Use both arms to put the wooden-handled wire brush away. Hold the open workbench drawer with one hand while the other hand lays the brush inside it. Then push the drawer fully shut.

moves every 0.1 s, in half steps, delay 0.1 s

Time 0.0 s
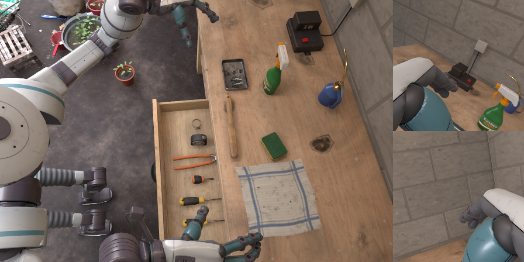C567 R524671263562560551578463449119t521486652i530630654m506630655e448723163 L512693429563561453438504422119t521513652i530370654m506370654e404758465

hold
R496508505507504505500t500503501i500497501m500496500 L502502488504502501500t500497501i500503501m500504500
R491522514515508512500t500507501i500493501m500493500 L508506471509504503500t500493501i500507501m500507500
R487532523523512519500t500510501i500490501m500490500 L515508454515508505500t500490501i500510501m500510500
R487536525526516522500t500511500i500490500m500489500 L518510445519510507500t500489500i500510500m500511500
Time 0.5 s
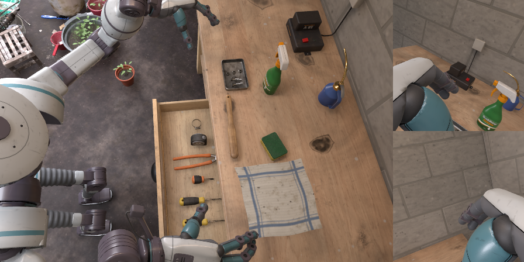C567 R523674265561560553577471444112t521492653i530624655m506625654e450724164 L512694426561565454436506423112t522508653i530376655m506375654e405757465

R485536524525516524500t500510500i500490500m500489500 L519512443521510508500t500490500i500510500m500511500
R484536522525516526500t500510500i500490500m500489500e525492520 L519514443521510508500t500490500i500510500m500511500
R482536521525516526500t500510500i500490500m500489500e510470502 L519514443519510507500t500490500i500510500m500511500
R482536519525516526500t500506500i500497500m500495500e501458492 L521516444519510507500t500489500i500510500m500511500
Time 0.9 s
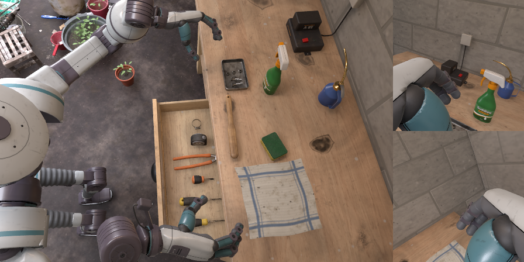C567 R520681270557559558573496432085t522505653i530610655m506611654e456725170 L516697414554574460430513429086t522495653i530390655m506389654e411751465

R481536518525516526500t500505500i500496500m500495500e497454490 L524518447519512507500t500489500i500511500m500511500
R481534517525516526500t500503500i500498500m500499500e495456490 L525520449519512507500t500497500i500501500m500501500
R481534517524516528500t500514500i500490500m500495500e495458490 L523522453519512507500t501485499i500508499m500505499
R481534517524514528500t500501500i500499500m500499500e493458491 L523524453519512505500t499500500i500502500m500503500
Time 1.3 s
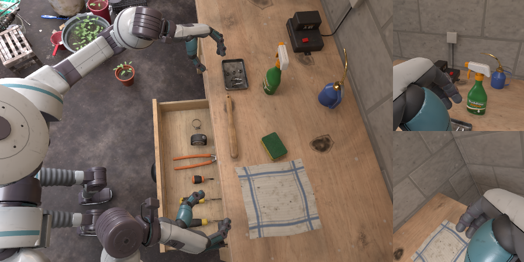C567 R516689274554557562563522425074t522511653i530605655m506605655e456716168 L521702403547582467424519437067t522485653i530398655m506398654e420747463

R481534517524514528500t500506500i500497500m500497500e492460493 L527522456519512505500t500498500i500504500
R479534516523514530500t500494500i500503500m500501500e494468494 L527524456519512507500t500493500i500506500m500503500
R480534514521516529500t500496500e496472494 L526524458519512507500t500499500i500501500m500501500
R480534514521516529500e502488501 L525528460521512506500t500501500i500499500
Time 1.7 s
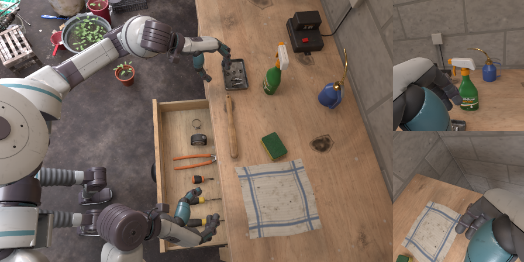C567 R512696278550556566548546425068t521515653i530603655m506603655e455709166 L526707394541588476418523447053t522477653i530406655m506403654e428746459

R480534514521516529500e507504505 L524528464521510506500
R480534514521516529500e508512507 L524526464519510507500
R479536511521516529500 L524526464519510507500
R479536511519516528500 L522524463519510507500t500501500
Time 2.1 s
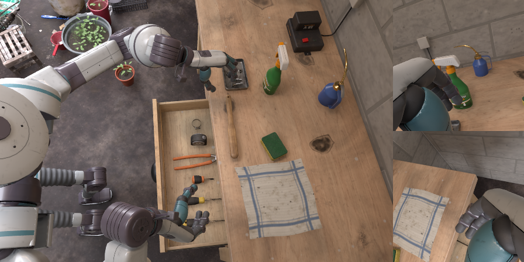C567 R507703281547555569527566430071t521512653i530604655m506604655e455708167 L530713387535593486414526457057t521480653i530403655m506403654e435744455

R476536513519516530500 L519526464520508509500
R476536513519516530500 L521524467520508509500
R477538511519516530500 L519526466520508509500
R477538511519518530500 L519524466521508508500
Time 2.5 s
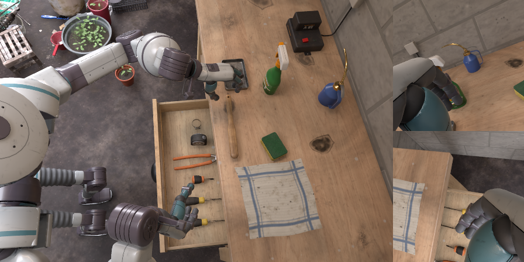C567 R502711284545554571504579438071t521512653i530604655m506604655e456712168 L535718381529596498410526467057t521481653i530403655m506403654e442742450

R475538510516518531500 L515522465520508509500
R475538510516518531500 L514520467520508509500
R475538510516518531500 L514520467520506509500
R475538510514518531500 L514520469520506509500
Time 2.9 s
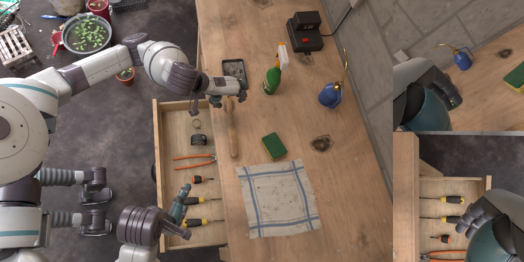C567 R497719286543554572478584450071t521512653i530604655m506604655e455716168 L537723374522597511406524476058t521481653i530403655m506403654e449740444

R474540507514518533500 L512520466520506509500e533480474
R473542509514518533500e486518491 L510518467521506512500
R474542507514518533500e481516487 L508516467521504512500
R474542507512518532500 L508516467520504509500
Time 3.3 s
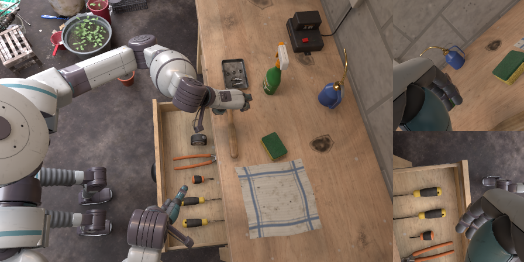C567 R492727288541556572456581462071t521512653i530604655m506604655e453721166 L539727369517596523404521482058t521481653i530403655m506403654e456736438

R472544507512518532500 L508518467520504509500
R471544509509518533500 L507516469519504511500
R471544509509518533500e486536497 L508516467519504511500e531472469
R472546507507520532500 L506514466521504512500e529460472
